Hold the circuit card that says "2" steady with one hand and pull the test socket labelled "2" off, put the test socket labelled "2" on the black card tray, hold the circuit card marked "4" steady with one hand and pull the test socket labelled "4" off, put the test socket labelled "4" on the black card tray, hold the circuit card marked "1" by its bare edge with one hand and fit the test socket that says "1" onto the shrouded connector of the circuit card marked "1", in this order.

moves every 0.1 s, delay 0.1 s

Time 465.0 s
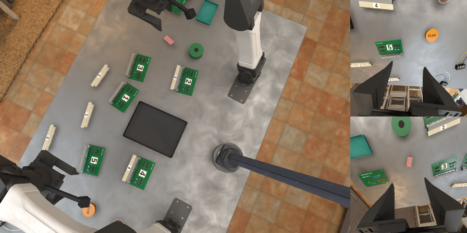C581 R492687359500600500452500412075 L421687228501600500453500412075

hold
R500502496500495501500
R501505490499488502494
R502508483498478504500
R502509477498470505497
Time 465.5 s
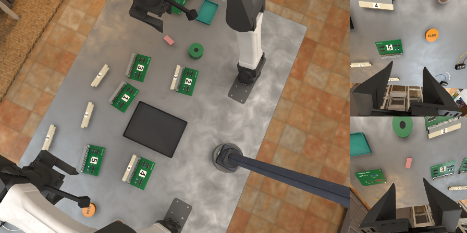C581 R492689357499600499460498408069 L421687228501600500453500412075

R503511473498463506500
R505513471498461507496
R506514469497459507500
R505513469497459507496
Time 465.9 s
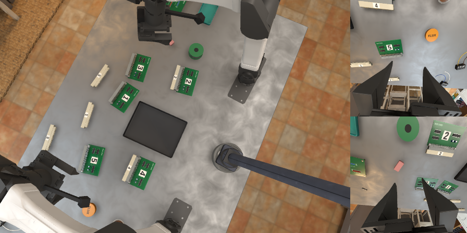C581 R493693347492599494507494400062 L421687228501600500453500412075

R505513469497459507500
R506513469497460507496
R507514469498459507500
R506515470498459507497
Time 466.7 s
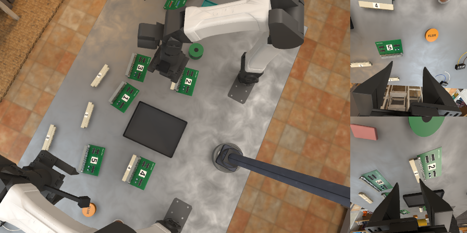C581 R498704323492596475592498461051 L421687228501600500453500412075

R503506486499484503500
R502503493500492501497
R501501498500497500497
hold
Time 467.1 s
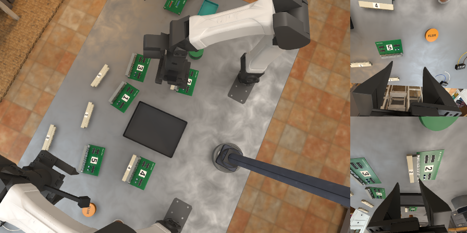C581 R499706320493596473597500475048 L421687228501600500453500412075

hold
R500500499
hold
R500500500
hold
R500500500500500500497
R503504499500502499500
R508511498501506497500
R511517498501508496500
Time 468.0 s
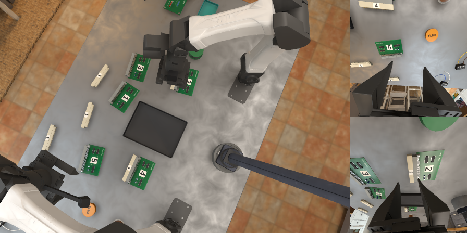C581 R499706320493596473597500474045 L421687228501600500453500412075

R510519497501507496500
R508518498500505497500
R504516499
R502511500
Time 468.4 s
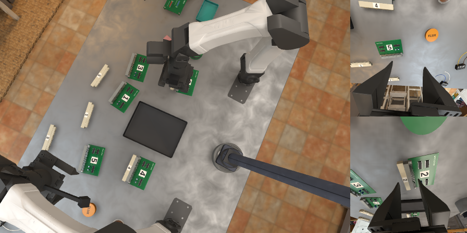C581 R503713319496597475594495466045 L421687228501600500453500412075

hold
hold
hold
R499501499500500500480
R497500499
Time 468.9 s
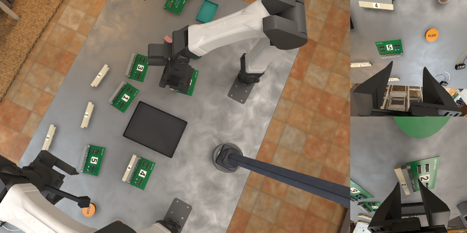C581 R504715319496597475594495465045 L421687228501600500453500412075

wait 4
R499501499500500500506
hold
hold
R498488500
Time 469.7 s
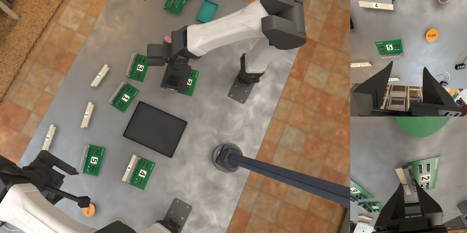C581 R503715319497597475594494465029 L421687228501600500453500412075

R497477500499501500500
R492470496496509499500
R487471490492518498500
R481476484487527496500
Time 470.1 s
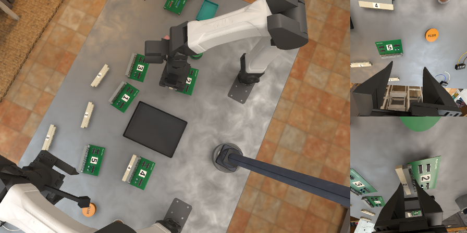C581 R502709318496596473592493462029 L421687228501600500453500412075

R477482479484532495500 L501499502
R475485478482535495500 L508496510504500499500
R475486479482536495500 L516492521508499499497
R475485479482537495500 L530486537513498498500
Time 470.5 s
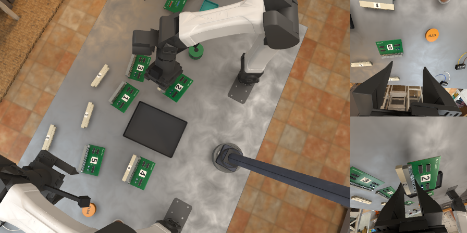C581 R493701311487589457567476430029 L423687230501600503453503412075

R474485480483536495500 L540483548517498497494
R473485479482536494500 L545481554519498497500
R472485479482536494500 L546481556520498497500
R471485479482536495500 L547479557520498497500
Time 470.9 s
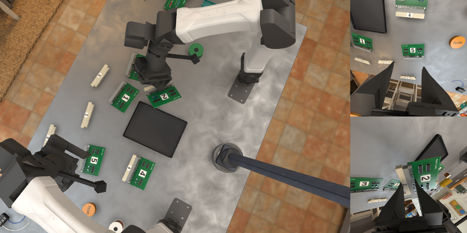C581 R485696304473582449532458415029 L434681245503598521455520413069

R471485481483536495500 L548478557520498496496
R473485482483534495500 L546478553520497496500
R476486483484532496500 L542480548519497497500
R481489486487527497500 L535484539515498497500
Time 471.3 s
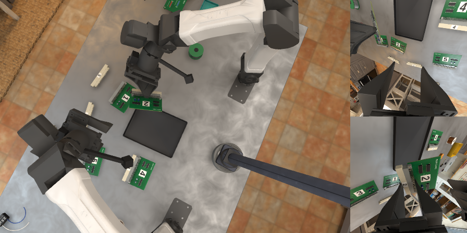C581 R474690296452572449484437424029 L453673269506587549459547422065

R486491489490520498500 L526489529511499498500
R492495493494511499500 L515494517
R496497497 L507497508
R498498499499501500500
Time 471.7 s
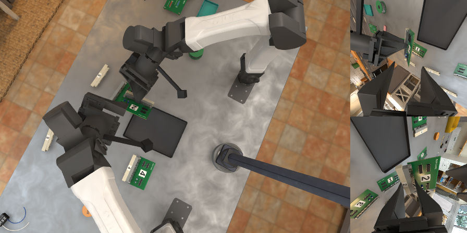C581 R470688292444568454467430437029 L461669278507580559461557428065

R499498499
hold
L499500500501499500481
L501505500505497499500
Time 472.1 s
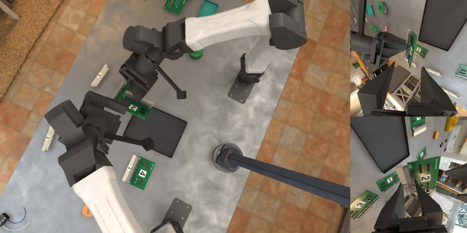C581 R469687292443568454466430438029 L462669279507580560461557428065

L505512501509496497471
L509517502512495495500
L511519503513494495490
L510517505509496497500
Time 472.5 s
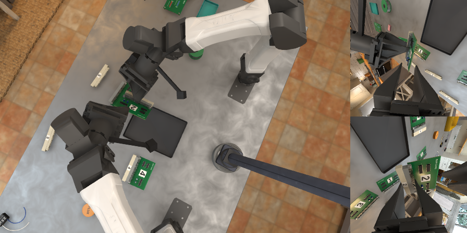C581 R469688292443568454466430438029 L464674279507572569467567433023

L507514507505498499500
L504508506
L502504503
hold
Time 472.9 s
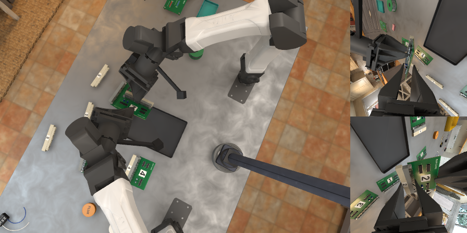C581 R469688292443568454466430438029 L467678281506567574470572437022

L500501500500499500478
hold
hold
L500500501500500500500
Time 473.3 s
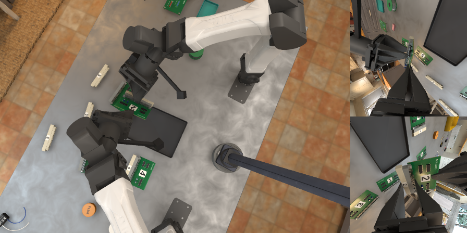C581 R469688292443568454466430438029 L467678281506568574470571437001

hold
hold
R499499500500500500514
hold
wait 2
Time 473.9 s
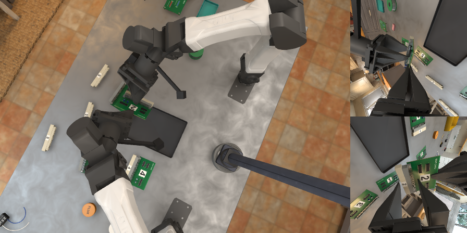C581 R469687292443568454466430438043 L467678281506568573470571437001

R503496504
R507488512 L500499500502500499500
R509483514497499502500 L499498500506500497500
R506483512492499504503 L498496500511500494500
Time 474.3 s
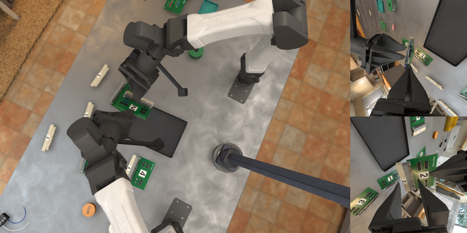C581 R471684296443567453466429438043 L466678281507566575472573438001

R503485508487499507504 L497495500515500492500
R502486507485498508500 L497494500518500490500
R502485506484498509503 L497493500518500490500
R500484506483498509500 L497493500518500491500
